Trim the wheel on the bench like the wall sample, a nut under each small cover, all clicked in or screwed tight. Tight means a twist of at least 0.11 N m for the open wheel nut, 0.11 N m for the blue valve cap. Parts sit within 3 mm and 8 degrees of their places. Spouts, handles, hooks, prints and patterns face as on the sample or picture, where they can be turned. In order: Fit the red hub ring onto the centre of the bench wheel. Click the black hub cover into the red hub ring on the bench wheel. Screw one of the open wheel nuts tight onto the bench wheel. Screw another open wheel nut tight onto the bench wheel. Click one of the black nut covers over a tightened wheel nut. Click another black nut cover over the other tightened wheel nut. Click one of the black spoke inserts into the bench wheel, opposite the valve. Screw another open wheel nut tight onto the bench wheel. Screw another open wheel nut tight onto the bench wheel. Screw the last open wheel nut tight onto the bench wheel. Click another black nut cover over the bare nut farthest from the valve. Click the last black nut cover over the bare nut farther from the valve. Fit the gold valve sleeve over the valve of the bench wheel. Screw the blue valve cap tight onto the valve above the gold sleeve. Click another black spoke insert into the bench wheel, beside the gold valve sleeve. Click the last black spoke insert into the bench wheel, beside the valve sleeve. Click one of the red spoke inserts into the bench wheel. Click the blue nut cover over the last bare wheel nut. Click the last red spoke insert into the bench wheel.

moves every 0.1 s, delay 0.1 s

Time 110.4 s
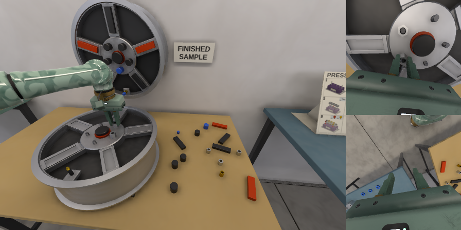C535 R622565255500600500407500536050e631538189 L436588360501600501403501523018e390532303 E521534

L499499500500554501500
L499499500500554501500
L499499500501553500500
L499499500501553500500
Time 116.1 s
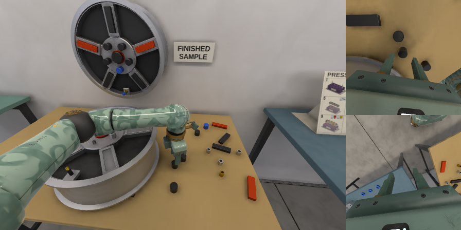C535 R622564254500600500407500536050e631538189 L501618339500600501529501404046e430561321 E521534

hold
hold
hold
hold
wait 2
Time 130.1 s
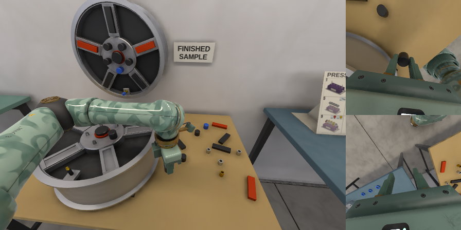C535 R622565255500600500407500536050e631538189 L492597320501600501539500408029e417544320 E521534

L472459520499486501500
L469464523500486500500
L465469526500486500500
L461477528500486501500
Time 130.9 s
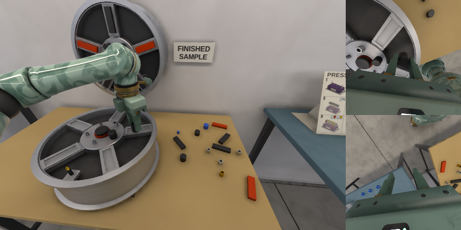C535 R622565255500600500407500536050e631538189 L460574342501600500573499432029e396534309 E521534

L458501531500487500500
L461503528500488501500
L466506524501490501500
L474509519501493501500
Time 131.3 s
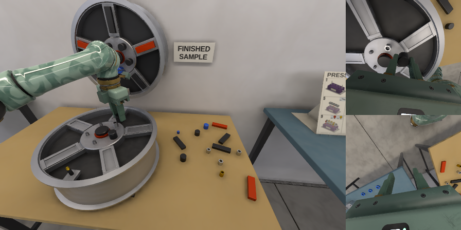C535 R622564255500600500407500536050e631538189 L443575355501600499585499447029e391536305 E521534

L482512513501495501500
L491511507
L498508502500499500500
L500504499
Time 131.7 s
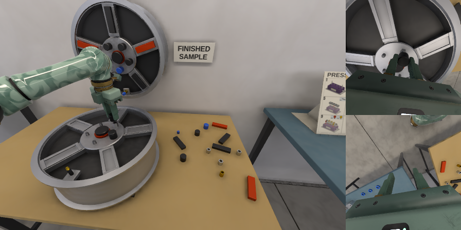C535 R622564255500600500407500536050e631538189 L436580360500600500588500452029e391539305 E521534

L500501499
hold
hold
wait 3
L500501500
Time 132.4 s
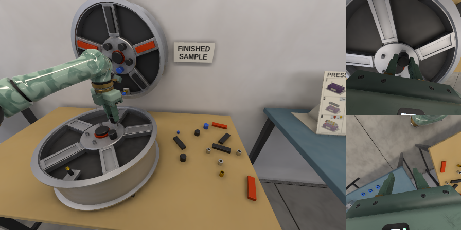C535 R622565255500600500407500536050e631538189 L436581360500600500588500453029e390539305 E521534

L500503500
L500504500501500500500
L500505499
L500505499
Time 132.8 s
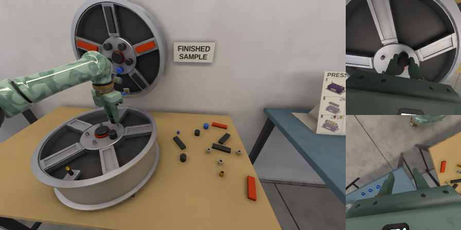C535 R622565255500600500407500536050e631538189 L436583360500600501588500453029e390540305 E521534

L500504500
L500504500
L500505499
L499505499
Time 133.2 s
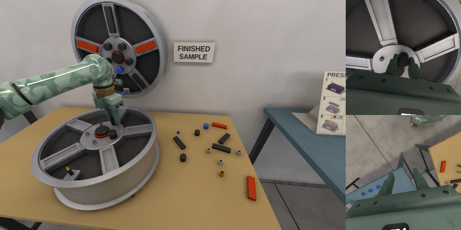C535 R622565255500600500407500536050e631538189 L436585360500600501588500453029e390541304 E521534

L499505500
L500505500
L500505499
L500504499
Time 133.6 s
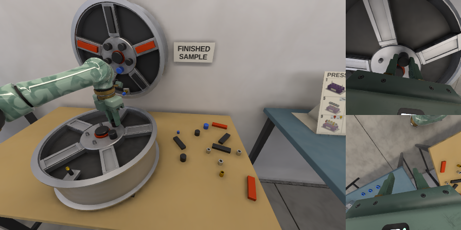C535 R622565255500600500407500536050e631538189 L436587360500600501588500453029e390542304 E521534

L500504500
L500505500
L500506500
L500509500
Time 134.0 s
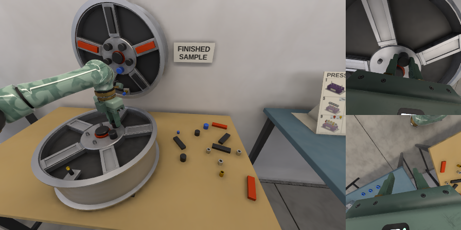C534 R622565255500600500407500536050e631538189 L436588361500600501588500453029e390542305 E521534

L500511500e499500499
L500511500
hold
hold
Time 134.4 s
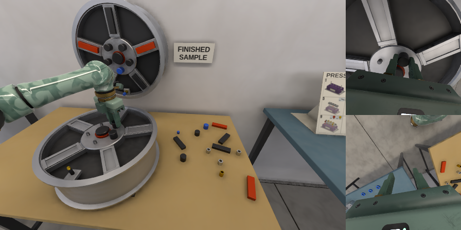C534 R622565255500600500407500536050e631538189 L436588361500600502588501453029e390541305 E521534

hold
L500508500
L500504500
L500501500
L500498500
L500497500
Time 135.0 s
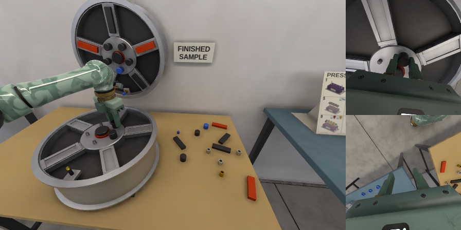C535 R622565255500600500407500536050e631538189 L436588360500600501588500453029e390541304 E521534

hold
hold
L500498500500500500510
L500498500500500500509
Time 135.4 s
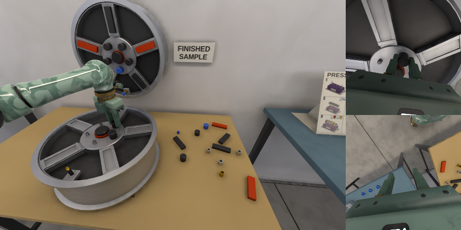C535 R622564255500600500407500536050e631538189 L436588360500600501588500453039e390541304 E521534

hold
L500499500
L500491500
L503483500
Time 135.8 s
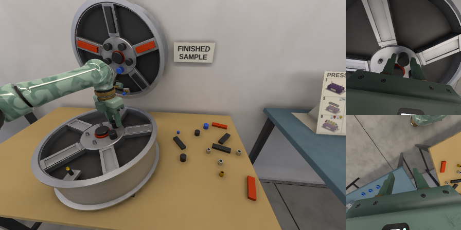C535 R622565255500600500407500536050e631538189 L436586360500600501588500453038e390541304 E521534

L517479502500495499500
L532480505500489500500
L544487507500485501500
L551494509500484500503
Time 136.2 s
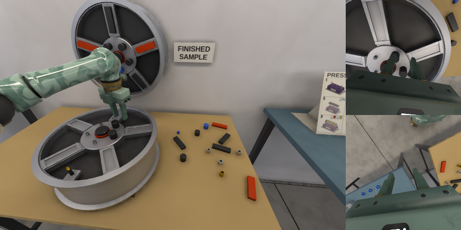C535 R622565255500600500407500536050e631538189 L449578363500600501594500466038e399536311 E521534

L552498509500483500500
L552499509500483500500
L553502508500484499500
L553505508501483499500e546493513
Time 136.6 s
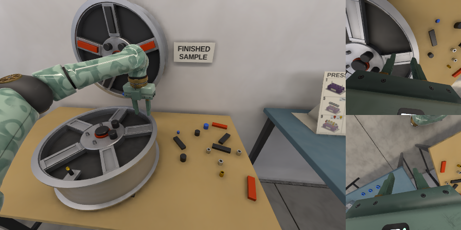C535 R622565255500600500407500536050e631538189 L472578367500600500600500491041e418533319 E521534

L550512509501483500500
L547520508501484500500
L541531507501483500500
L535539506501483499503
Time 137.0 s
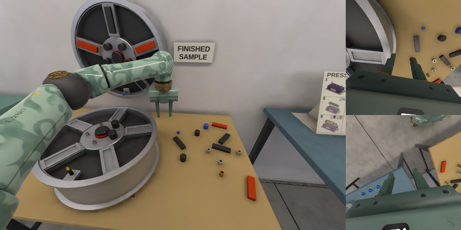C535 R622565255500600500407500536050e631538189 L493587371499600500598501517041e438535323 E521534

L528545505501484499500
L523547504500484500500
L518545503500485500500
L514541502501487499500
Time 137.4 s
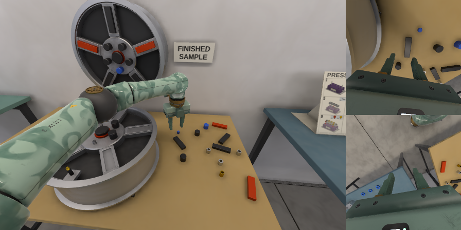C535 R622565255500600500407500536050e631538189 L504607372500600499591501541044e452546323 E521534

L508535501501490499500
L503527501501493500500
L501518500
L499511500
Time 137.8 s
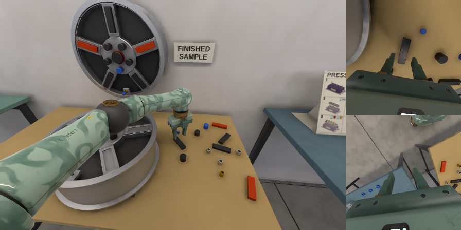C535 R622565255500600500407500536050e631538189 L507619373500600500586500551044e457553321 E521534

L499505500
Le499497500
hold
hold
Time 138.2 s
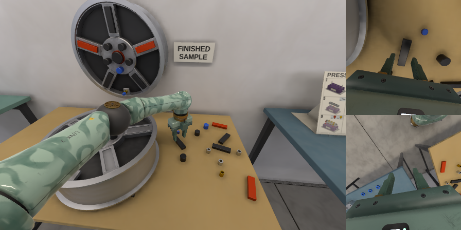C535 R622565255500600500407500536050e631538189 L506620373500600500586500551044e457552321 E521534

hold
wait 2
L500507499
L501515499
L502518499500499500500
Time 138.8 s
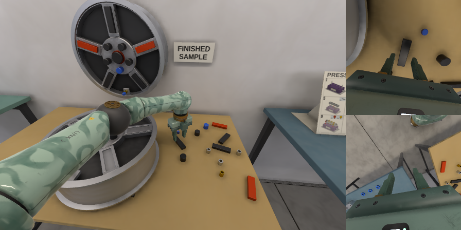C535 R622565255500600500407500536050e631538189 L507623373500600500586500550044e458554321 E521534

L501517499
L501512499
L500507499
hold
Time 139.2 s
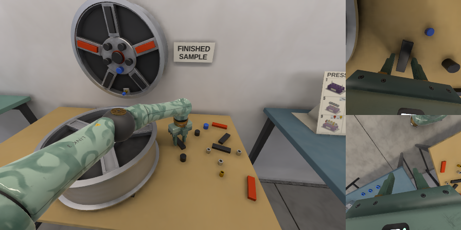C535 R622565255500600500407500536050e631538189 L507629373500600500586500551044e460558320 E521534

hold
hold
L500500500500500500460
L500500500500500500460
